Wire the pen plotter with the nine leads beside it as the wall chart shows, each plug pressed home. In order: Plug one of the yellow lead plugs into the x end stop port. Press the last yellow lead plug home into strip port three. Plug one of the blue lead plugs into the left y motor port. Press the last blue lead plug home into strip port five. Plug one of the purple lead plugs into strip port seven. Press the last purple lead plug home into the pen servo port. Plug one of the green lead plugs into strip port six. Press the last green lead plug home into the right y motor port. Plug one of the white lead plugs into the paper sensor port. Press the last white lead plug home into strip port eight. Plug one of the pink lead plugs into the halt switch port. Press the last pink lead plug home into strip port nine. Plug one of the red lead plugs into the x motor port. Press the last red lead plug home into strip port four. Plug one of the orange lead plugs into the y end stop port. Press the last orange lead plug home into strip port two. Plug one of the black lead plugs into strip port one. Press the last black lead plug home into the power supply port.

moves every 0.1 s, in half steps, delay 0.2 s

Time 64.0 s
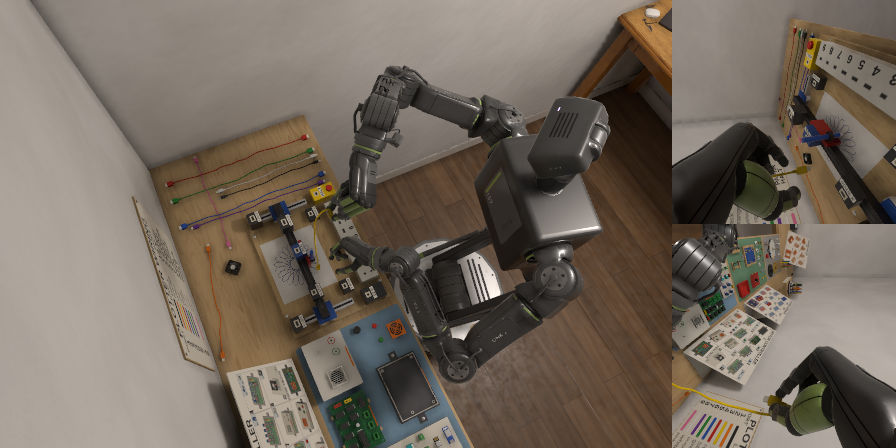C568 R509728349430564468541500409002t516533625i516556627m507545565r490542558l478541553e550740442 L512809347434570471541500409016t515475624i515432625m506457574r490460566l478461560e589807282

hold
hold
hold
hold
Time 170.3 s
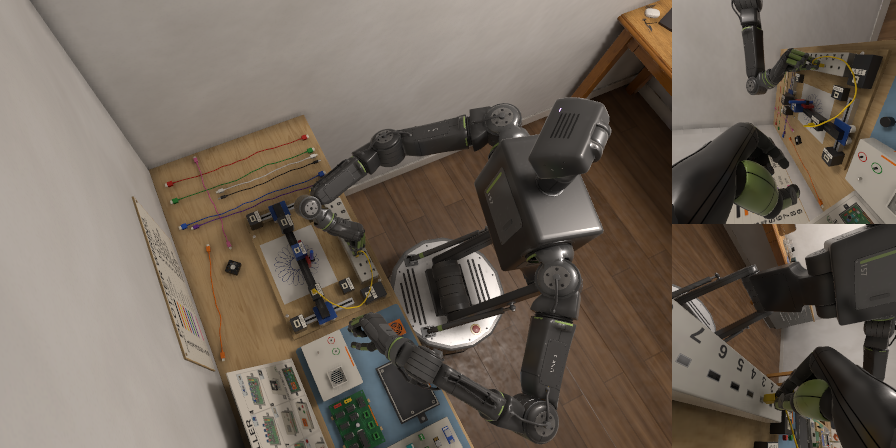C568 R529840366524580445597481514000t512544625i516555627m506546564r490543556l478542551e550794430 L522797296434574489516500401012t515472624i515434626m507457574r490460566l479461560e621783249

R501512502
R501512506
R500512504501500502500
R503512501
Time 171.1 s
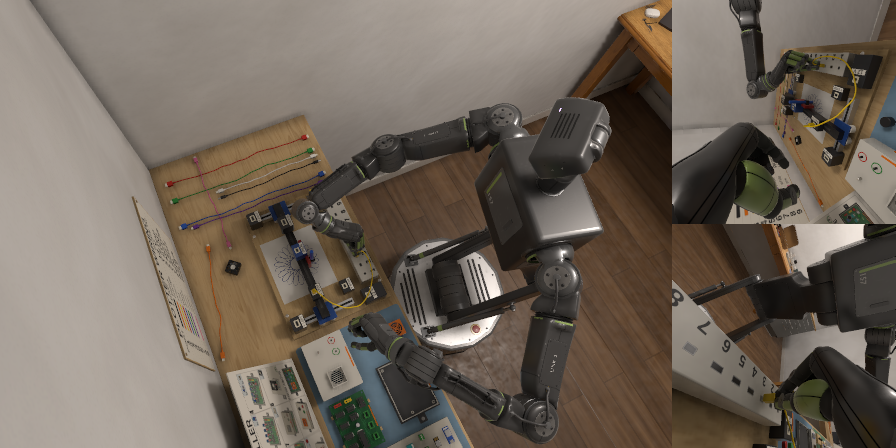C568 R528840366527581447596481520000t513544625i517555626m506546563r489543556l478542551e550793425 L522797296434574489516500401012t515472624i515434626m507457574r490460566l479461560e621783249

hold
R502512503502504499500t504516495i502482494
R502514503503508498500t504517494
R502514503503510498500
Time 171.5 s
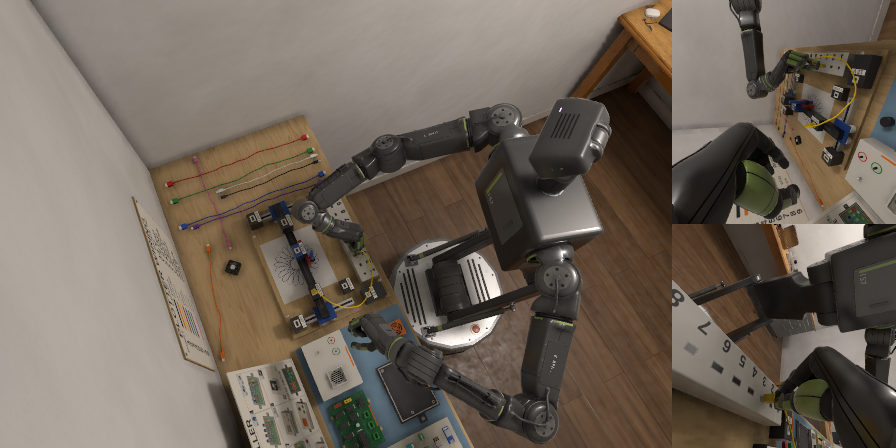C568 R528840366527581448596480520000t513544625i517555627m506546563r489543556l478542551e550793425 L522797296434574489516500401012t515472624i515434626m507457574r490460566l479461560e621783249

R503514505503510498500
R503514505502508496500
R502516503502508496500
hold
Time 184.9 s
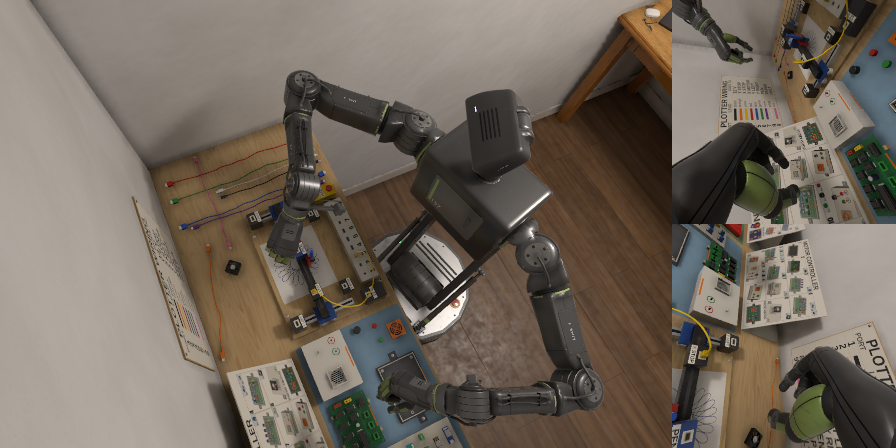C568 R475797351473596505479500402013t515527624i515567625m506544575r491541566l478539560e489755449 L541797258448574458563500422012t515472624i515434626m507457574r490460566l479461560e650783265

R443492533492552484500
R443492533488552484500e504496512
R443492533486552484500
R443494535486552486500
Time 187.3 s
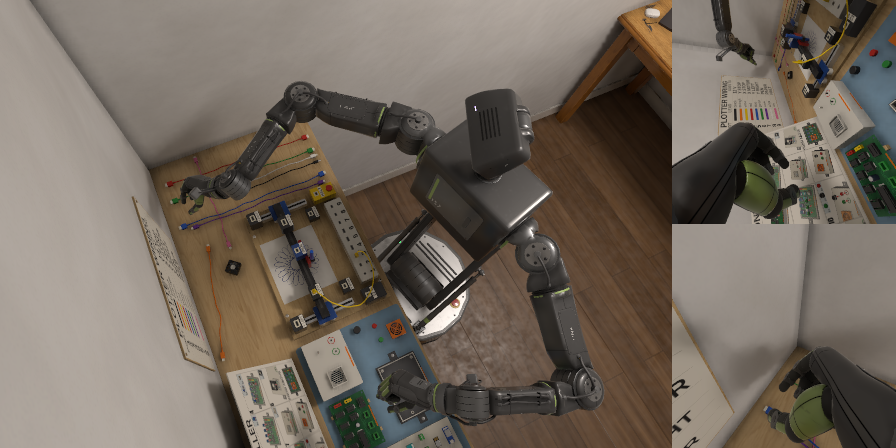C568 R404816392452581466442500582013t515527624i515567625m506544575r491541566l478539560e488767449 L541797258448574458563500422012t515472624i515434626m507457574r490460566l479461560e650783265

R488592508496516506500
R494582506498510504500
R498570504
R502554502500502500500
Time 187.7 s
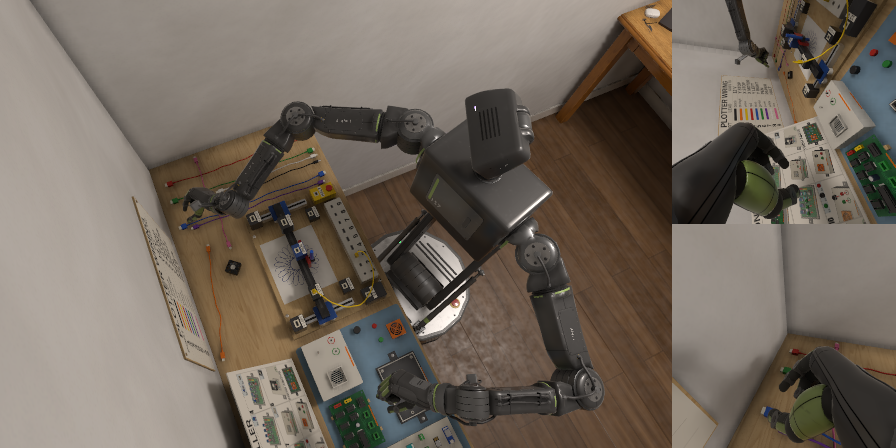C568 R399837394443577472456500590013t515527624i515567625m506544575r491541566l478539560e486776440 L541797258448574458563500422012t515472624i515434626m507457574r490460566l479461560e650782265

R502540500500502500500
R502520502
hold
R502496502
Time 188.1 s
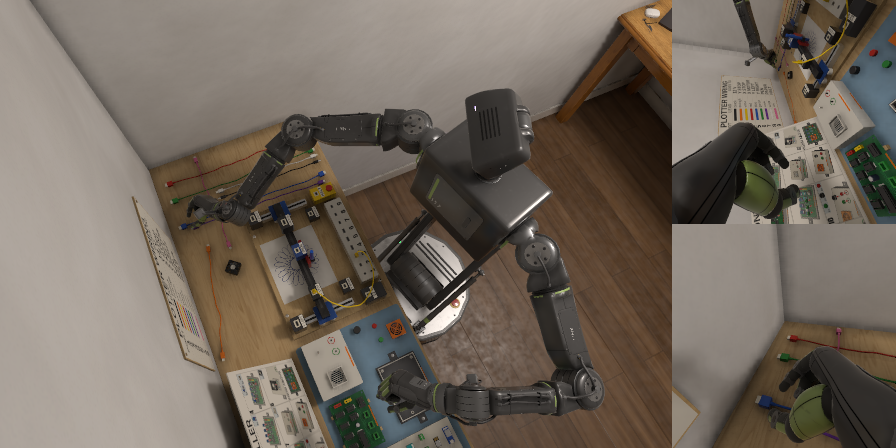C568 R399849394442577473458500591013t515527624i515567625m506544575r491541566l478539560e487783435 L541797258448574458563500422012t515472624i515434626m507457574r490460566l479461560e650782265

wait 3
R502496500
hold
R502496500
hold
hold
R496502500
R490508500500498500500
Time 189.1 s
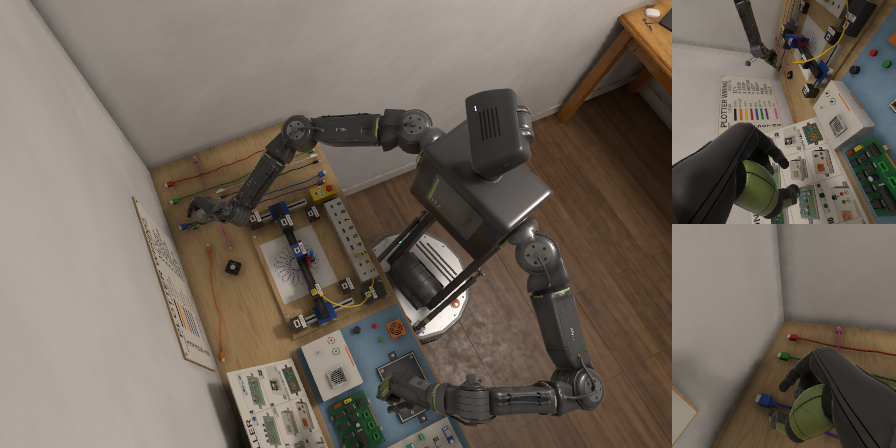C568 R399849394442577473458500591013t515527624i515567625m506544575r491541566l478539560e487783435 L541797258448574458563500422012t515472624i515434626m507457574r490460566l479461560e650782265

R484512498
R482516498500498500500
R482520498500498500500
R486520498500498502500
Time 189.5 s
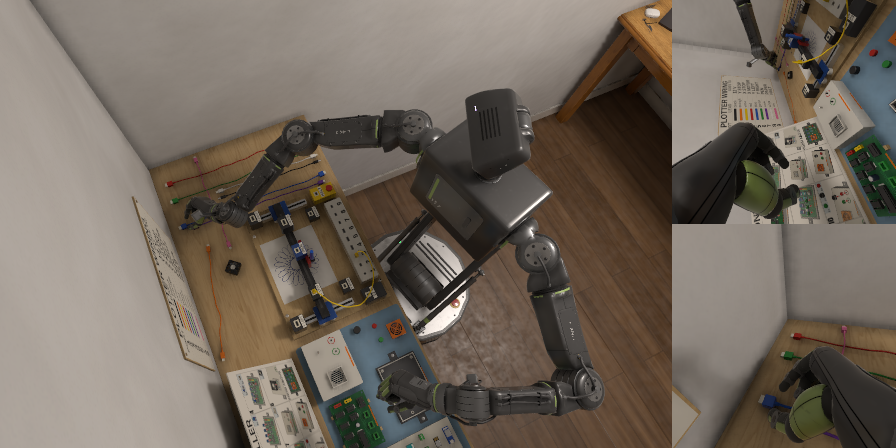C568 R396851394442577473457500590013t515527624i515567625m506544575r491541566l478539560e487784432 L541797258448574458563500422012t515472624i515434626m507457574r490460566l479461560e650782265

R490516498
R496512500
R500506500
hold
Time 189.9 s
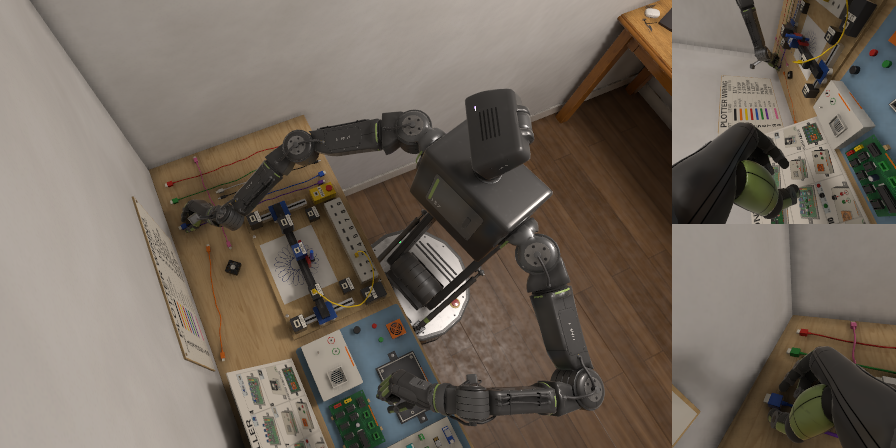C568 R393856393442577472456500590013t515527624i515567625m506544575r491541566l478539560e488788426 L541797258448574458563500422012t515472624i515434626m507457574r490460566l479461560e650782265

hold
Rt499500500
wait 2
R500502502
R500504502t498499500
R502506502
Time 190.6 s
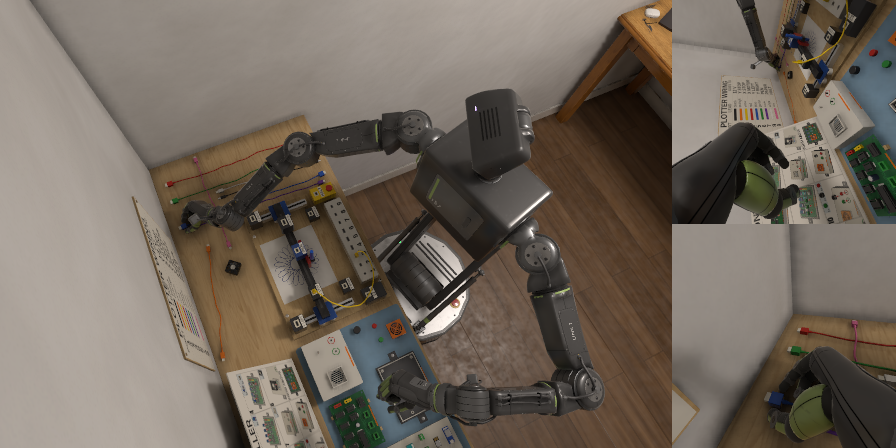C568 R392856393442576472456500590013t516527624i515567625m506544575r491541566l478539560e488789425 L541797258448574458563500422012t515472624i515434626m507457574r490460566l479461560e650782265

R502508500500498498500
Rt497500500
hold
R502508500500500500500t496500500
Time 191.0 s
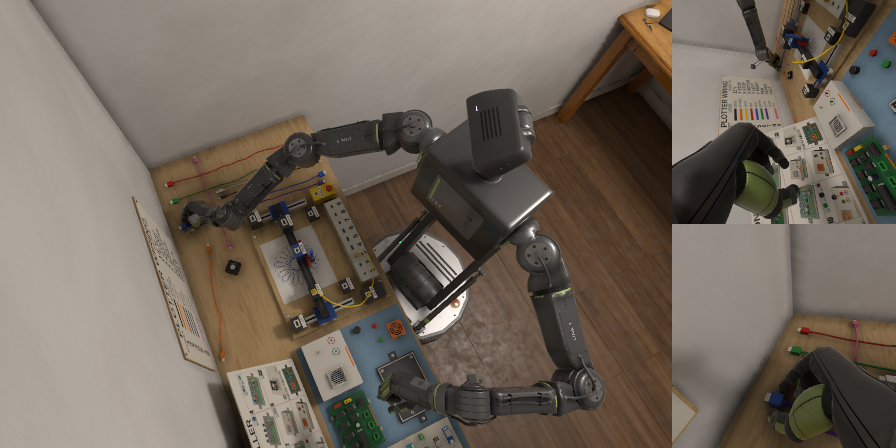C568 R392856393442577471456500590013t517527624i516567625m506544575r491541566l478539560e488789425 L541797258448574458563500422012t515472624i515434626m507457574r490460566l479461560e650782265

hold
Ri499500501
hold
R502506502t495500499
R502504500t497505500i500494500
Rt499505500i500493500
R502504500i501493499
Rt500506500i501493500
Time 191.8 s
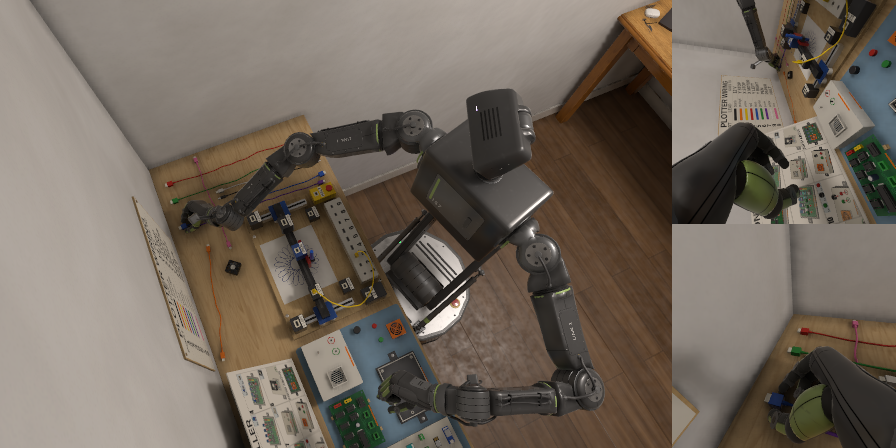C568 R392856393442576471456500590011t515528624i515564626m506544575r491541566l478539560e488789425 L541797257448574458563500422012t515472624i515434626m507457574r490460566l479461560e650783265

Rt499506500i501493500
Rt499504499i501495499m500500499l501500499
Rt499510496i501491496m500500497r500500498l501501498
Rt500516494i502486493r500500497l501500497
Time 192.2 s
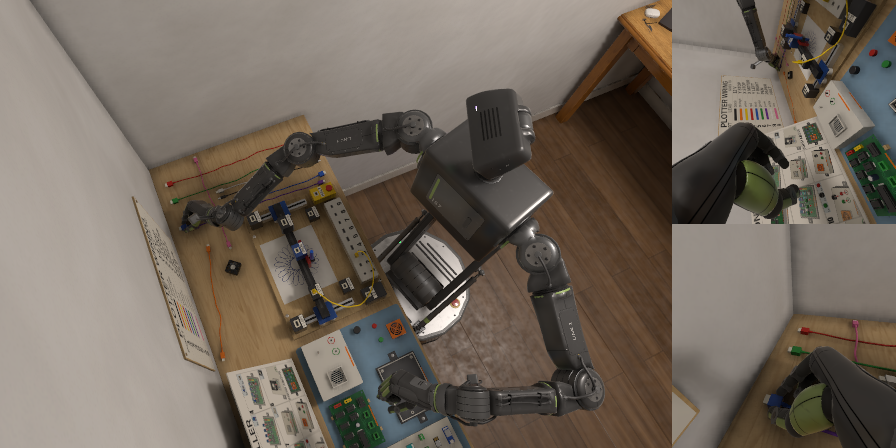C568 R392856393442576471456500590006t516530626i516558627m506544575r491541566l478539560e488789425 L541797258448574458563500422012t515472624i515434626m507457574r490460566l479461560e650782265

Ri502487494m500500497l501500497
Ri503486495m500500497r499500497l501500497
Rm500500497r499500497
Rm500500497l500500498
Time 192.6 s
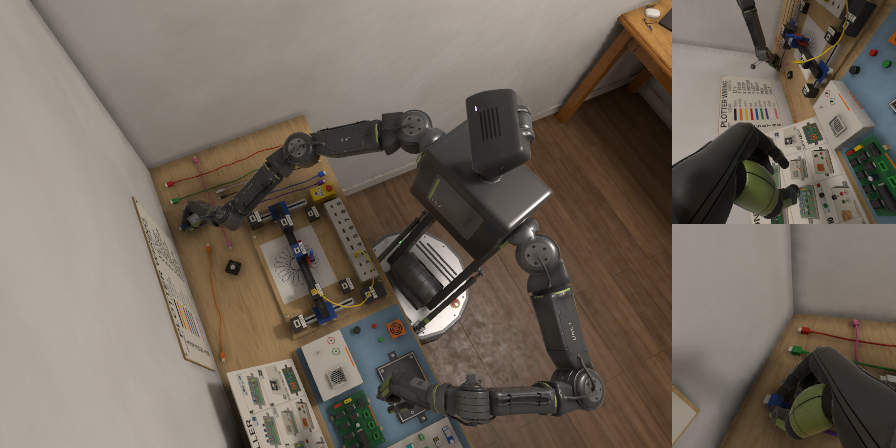C568 R392856393442576471456500590004t517531624i516558625m507544571r491540563l479539557e488789425 L541797258448574458563500422012t515472624i515434626m507457574r490460566l479461560e650782265

Rm500500497r500500497l500500498
R502500502
R502494502m500500497r500501497l500501498
R502486502e496486502
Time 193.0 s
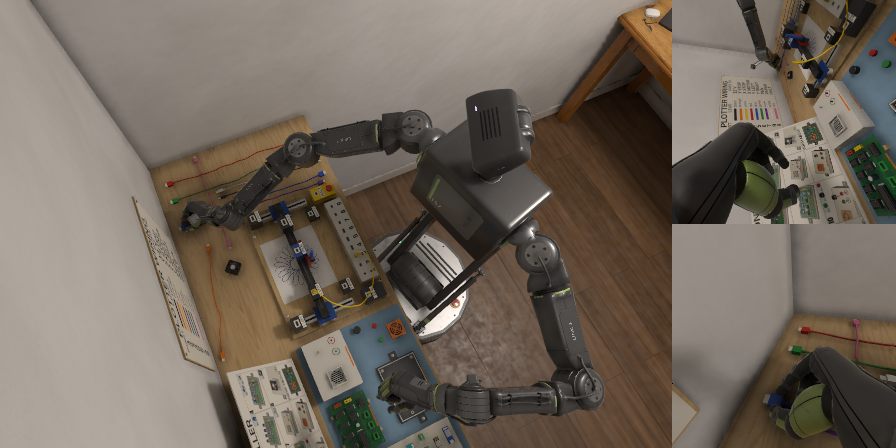C568 R392856393442576471456500590004t517532624i517558626m507544568r490540560l479539554e488789425 L541797258448574458563500422012t515472624i515434626m507457574r490460566l479461560e650782265

R504468502t501513497i501487496m500500497r500501498l500501498
R508450506502498498500t502508498i500491497r500501498
R514436508504494494500t502506499i500492498m500501499l500501499
R520426512506490490500r500501500l500501500
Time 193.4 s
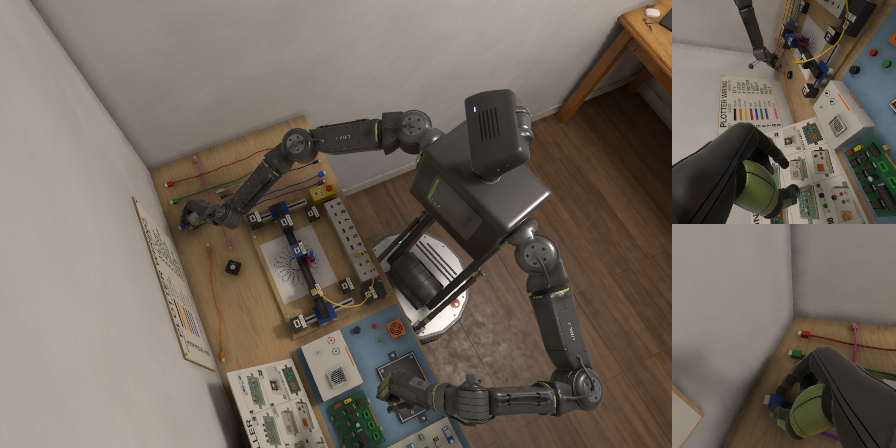C568 R392852393443577471456500590004t515532624i517558626m507544565r490541558l479540552e487786427 L541797258448574458563500422012t515472624i515434626m507457574r490460566l479461560e650783265

R528416515508486486500t501508498i501492497
R538406519510482482500t501510497i501490496e503442566
R547396523513476478500t501512497i501489496r500501499e507440566
R555390525519472474500t501513496i501488496m500500499l500500499e513442564
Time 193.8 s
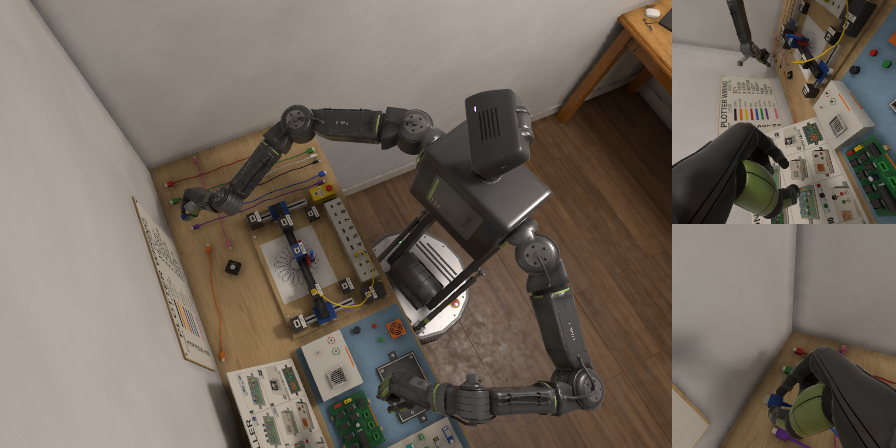C568 R398837396452583471448500586006t516531625i516558626m507545564r490542557l478541552e486777439 L541797258448574458563500422012t515472624i515434626m507457574r490460566l479461560e650783265

R563384527523468471500t501514496i502487495e517448556
R567380528525464471500t501515495i502485494e519450550
R565376529527460471500
R563376527531458473500
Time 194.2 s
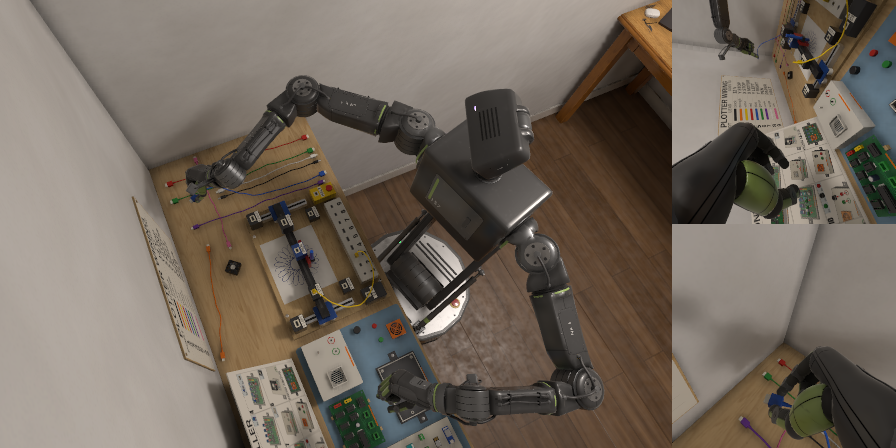C568 R410813402474594476431499573005t516532624i516558626m507545563r490543556l478541551e489765453 L541797258448574458563500422012t515472624i515434626m507457574r490460566l479461560e650783265

R561376523533454477500
R558378521534452481500
R556378521534450483500
R554380519534448487500e510456502
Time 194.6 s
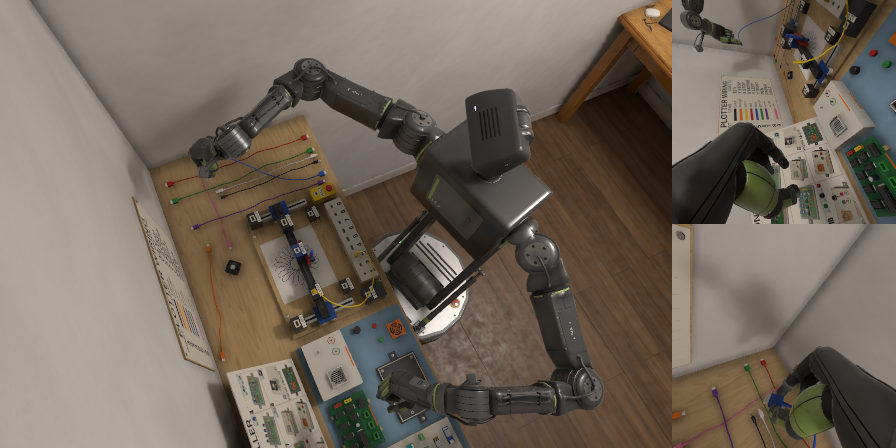C568 R424788408496600494412499547005t516532624i516558625m507545563r490543556l478541551e493756460 L541797258448574458563500422012t515472624i515434626m507457574r490460566l479461560e650783265

R552382515534446491500
R550382513534444495500t501513497i502487496
R550386509532442499500t501511497i502489496
R554392499532442501500t501507498i501493498
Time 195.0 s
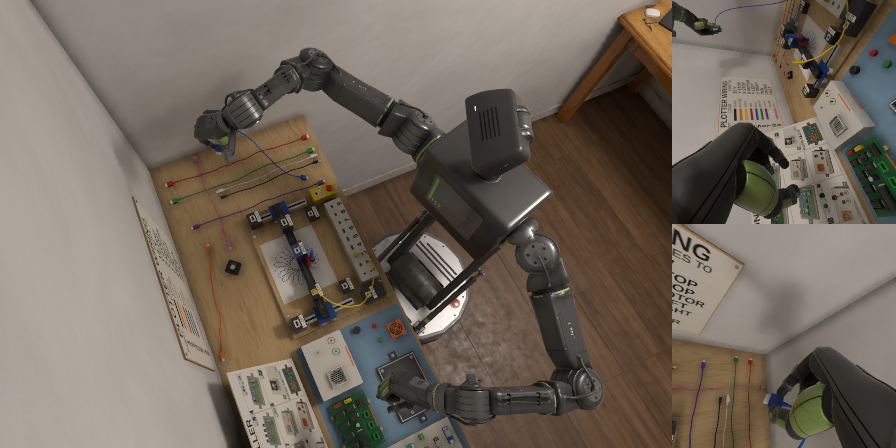C568 R435763413501598518401499510005t516532624i516558625m507545563r490543556l478541551e495748461 L541797258448574458563500422012t515472624i515434626m507457574r490460566l479461560e650783265

R562404479530440503500m500500501l501500501e510458490
R567414454526438507500r500500501e510458486
R571426436520438510500e506462480
R574436422518438510500e503464472
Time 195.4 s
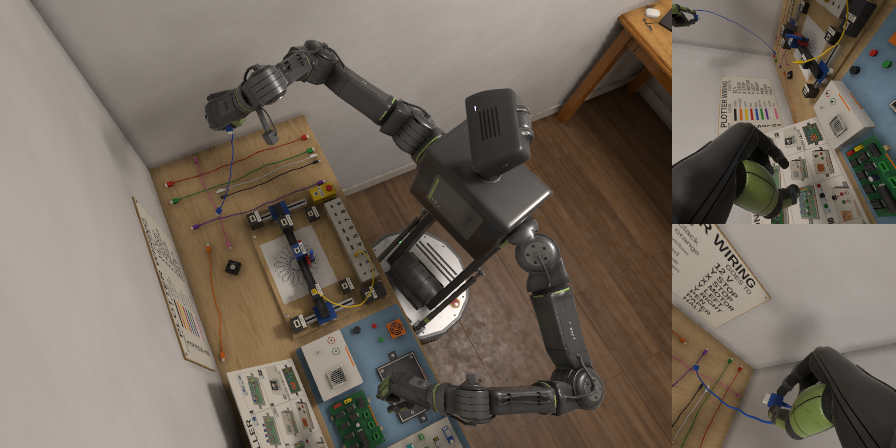C568 R446741411487592537406500467006t516531624i516558626m507545564r490543556l478541551e497740460 L541797258448574458563500422012t515472624i515434626m507457574r490460566l479461560e650783265

R576444410514438512500t500508498i501492497m500500501l500500501e501464466
R576452404512440512500t501510498i502490497e501466462
R576458400510442512500t501511497i502489496m500500499r499500499l500500499e501466456
R576462396506442512500t501513497i502488496e501468452
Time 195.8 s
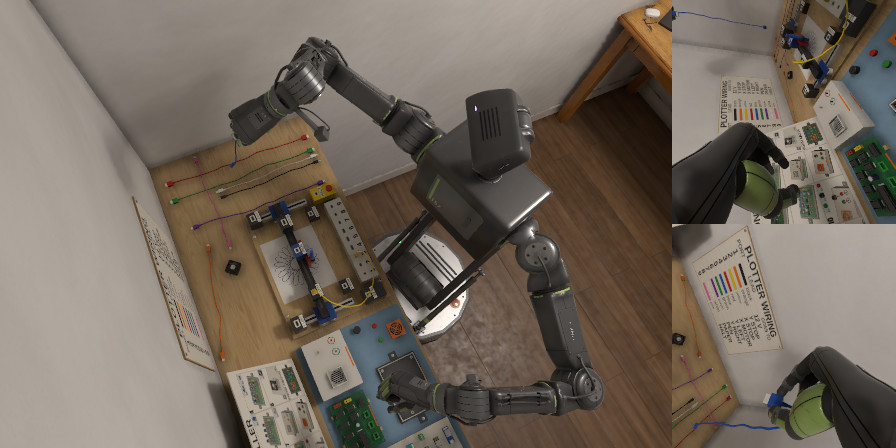C568 R461727393461585537431500428005t516531624i516558626m507545564r490543557l478541552e498732455 L541797258448574458563500422012t515472624i515434626m507457574r490460566l479461560e650783265

R574466392504442510500t501514496i502486495e501470448
R574470390504444510500t501515496i502485495e501474444
R571474388502444510500e501478438
R571476386500444510500e503480436
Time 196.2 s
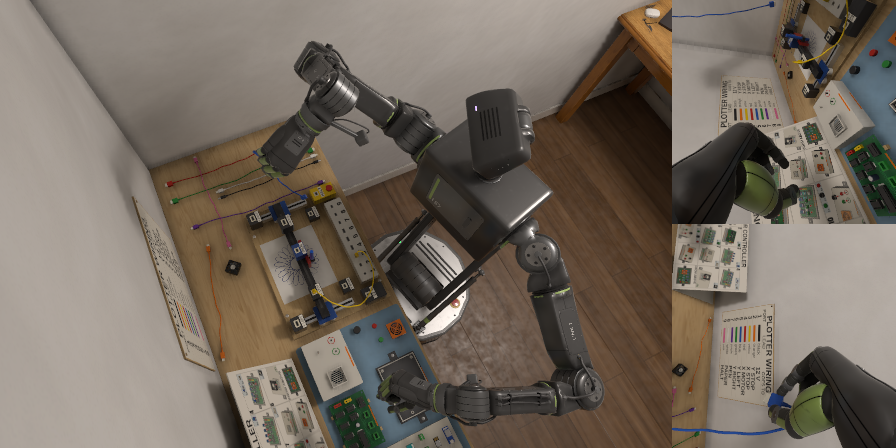C568 R476720370442579521467500406005t516532624i516558625m507545563r490543556l478541551e499725445 L541797258448574458563500422012t515472624i515434626m507457574r490460566l479461560e650783265

R569476384498446510500t501515495
R567478384498446510500
R567482384498446510500
R565484384496448508500e508496420
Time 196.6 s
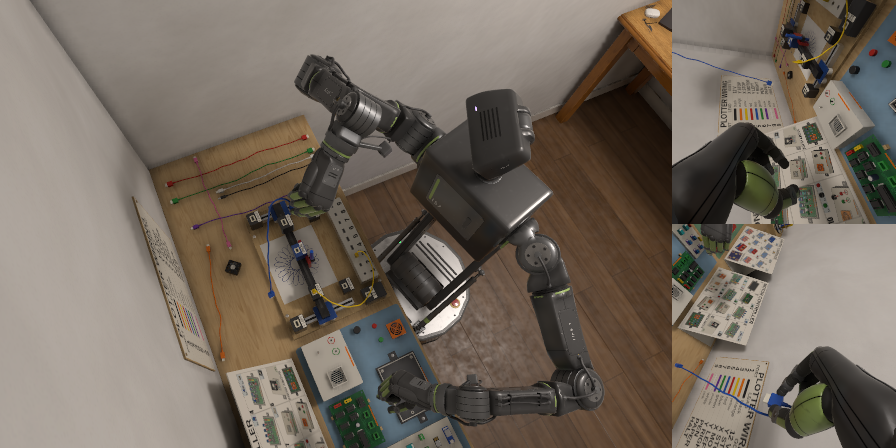C568 R489715347433574499503501400005t516532625i516558626m507545563r490543556l478541551e500720431 L541797258448574458563500422012t515472624i515434626m507457574r490460566l479461560e650783265

R563484385494450508500e512498420
R561486387494450506500e516504416
R556488395496454506500e520508416
R548490405496458506500e522510419
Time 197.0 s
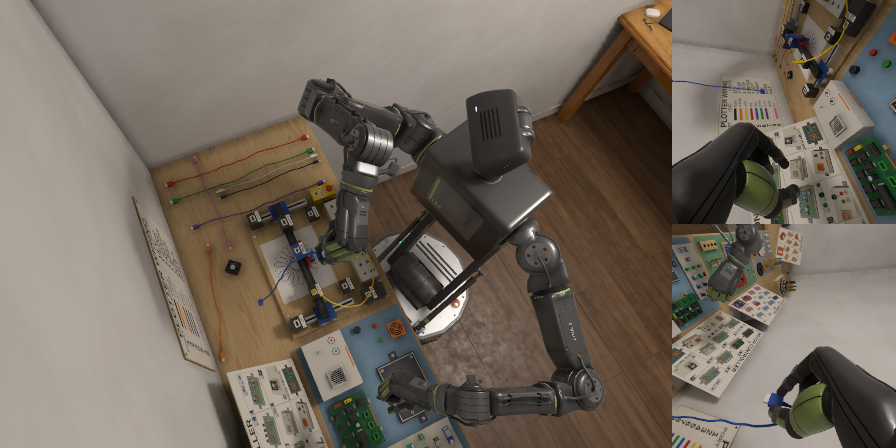C568 R505711317435569468545501411004t516532624i516558626m507545563r490543556l478541551e502718413 L541797257448574458563500422012t515472624i515434626m507457574r490460566l479461560e650783265

R542490417494464504500e524510427
R536494429494470502500
R531494441496474502500
R525494451496478502500t500510497i502489496m500500499r500501499
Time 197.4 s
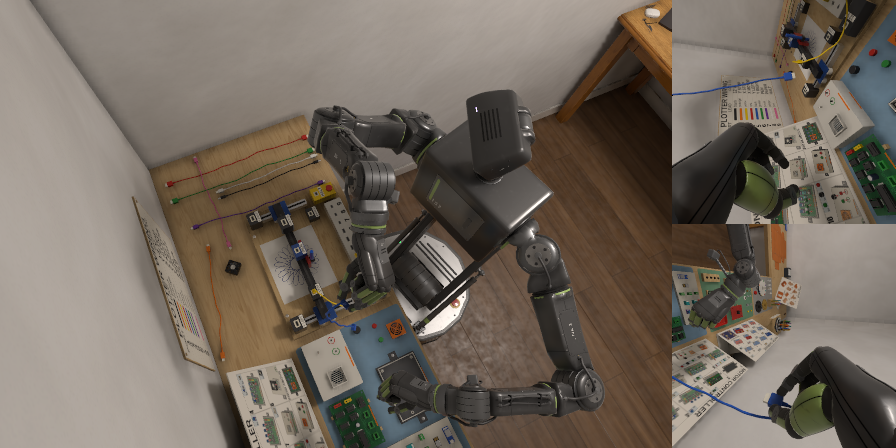C568 R516710295446566449569500427004t516532624i516558626m507545563r490543556l478541551e507720396 L541797257448574458563500422012t515472624i515434626m507457574r490460566l479461560e650783265

R523494459496482502500t499506498i501492497
R517496468498486502500m500500501r500500501l500500501
R510498482498492502500
R504498498t501508498i501493498m500500502l501500501
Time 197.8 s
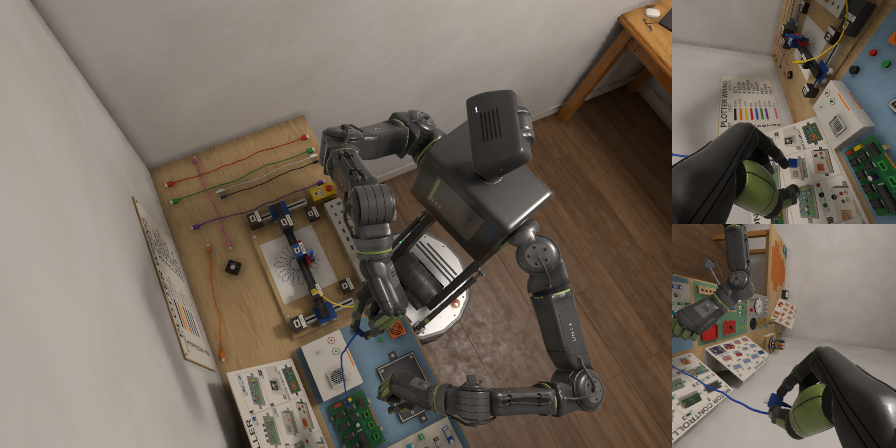C568 R521709285453565440578500438005t516531624i516558626m507545563r490543556l478541551e512721385 L541797257448574458563500422012t515472624i515434626m507457574r490460566l479461560e650783265

hold
hold
hold
hold
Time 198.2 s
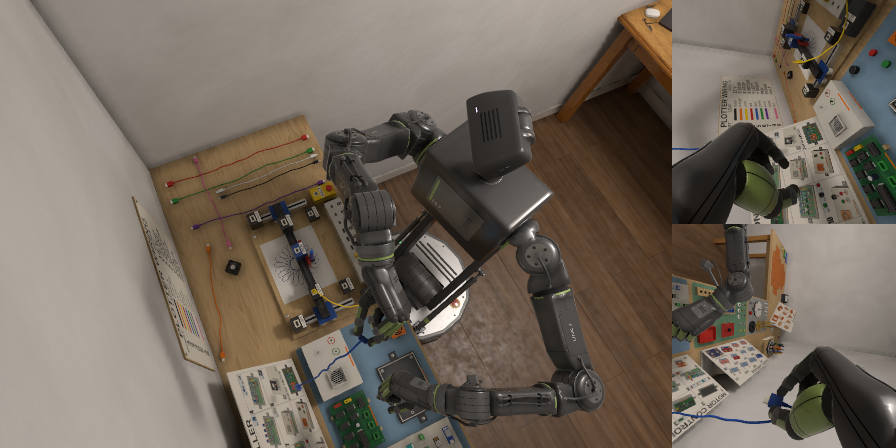C568 R522709282454564438581500441006t516531624i516558626m507545564r490543557l478541552e514722383 L541797257448574458563500422012t515472624i515434626m507457574r490460566l479461560e650783265

R502500504
R500500506
hold
hold
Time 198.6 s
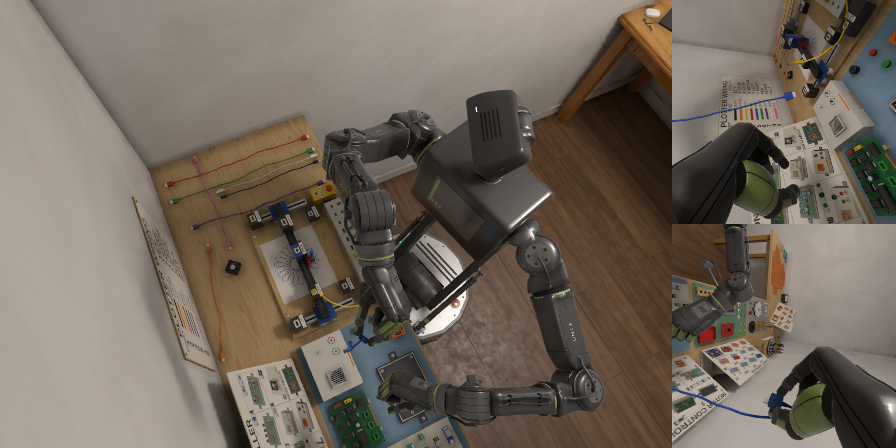C568 R523709282454564438581500441006t516531624i516559626m507545564r490543557l479541552e514722383 L541797257448574458563500422012t515472624i515434626m507457574r490460566l479461560e650783265

hold
hold
hold
hold
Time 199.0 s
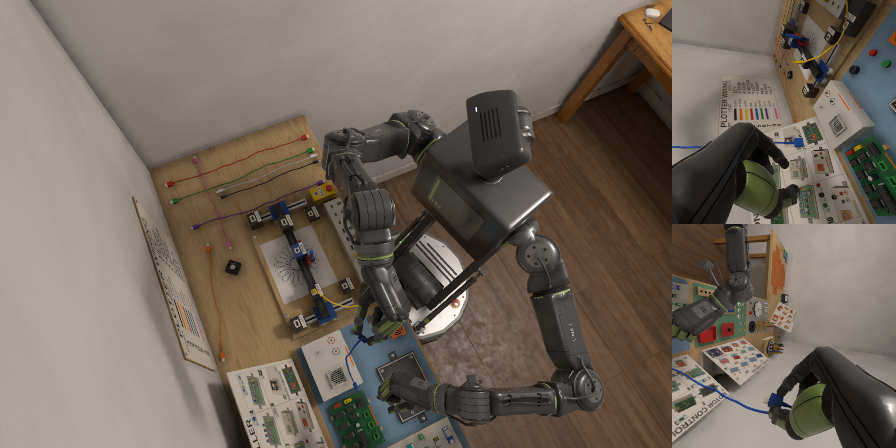C568 R522709282454564438580500441006t516531624i516559626m507545564r490543557l479541552e514722383 L541797257448574458563500422012t515472624i515434626m507457574r490460566l479461560e650783265

hold
hold
hold
hold
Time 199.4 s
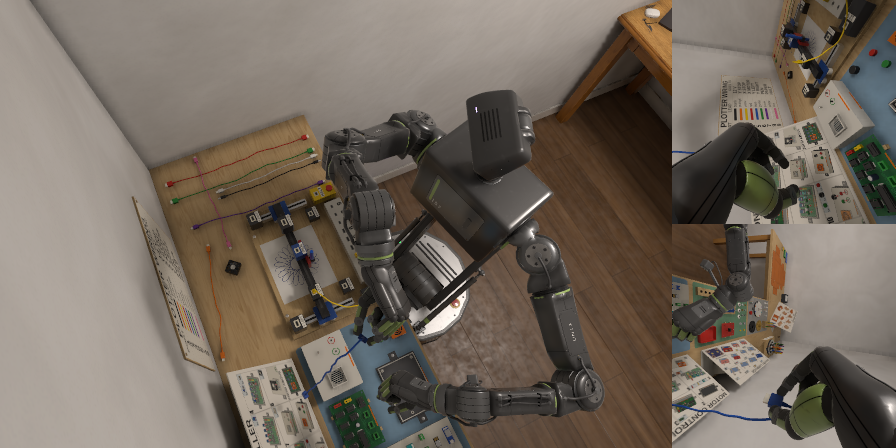C568 R522709282454564438580500441006t516531624i516559626m507545564r490543557l479541552e514722383 L541797257448574458563500422012t515472624i515434626m507457574r490460566l479461560e650783265

hold
hold
hold
hold
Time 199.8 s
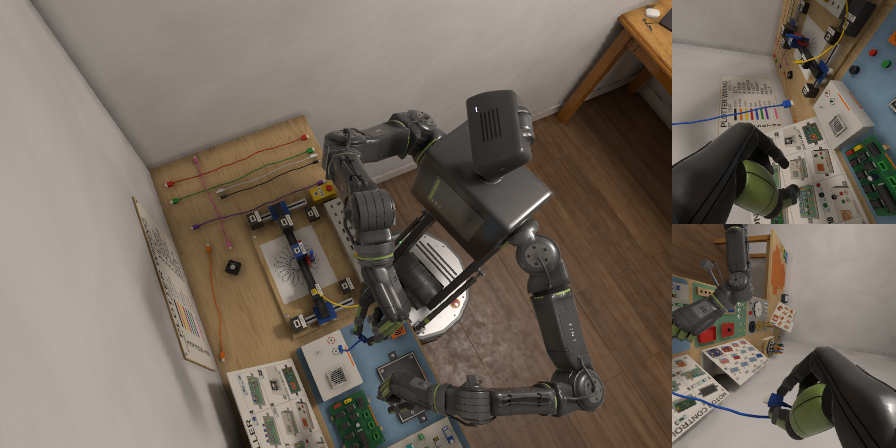C568 R522709282454564438580500441006t516531624i516559626m507545564r490543557l479541552e514722383 L541797257448574458563500422012t515472624i515434626m507457574r490460566l479461560e650783265

hold
hold
hold
hold
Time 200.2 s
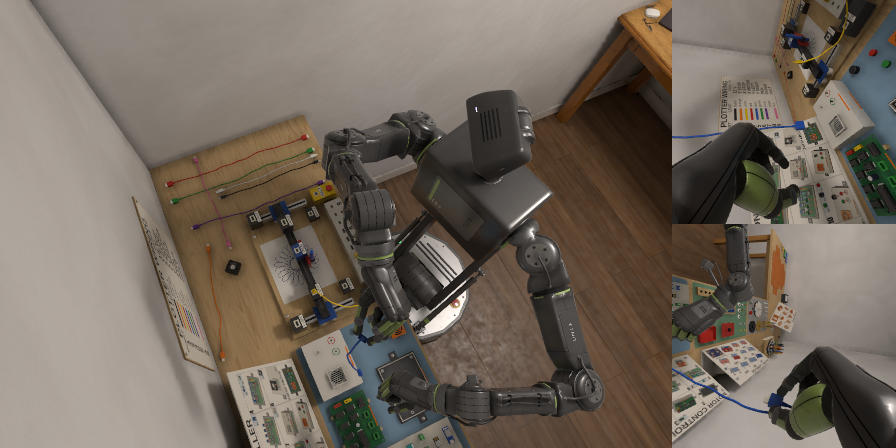C568 R522709282454564438580500441006t516531624i516559626m507545564r490543557l479541552e514722383 L541797257448574458563500422012t515472624i515434626m507457574r490460566l479461560e650783265

hold
B499501497
B497504487
B493510473
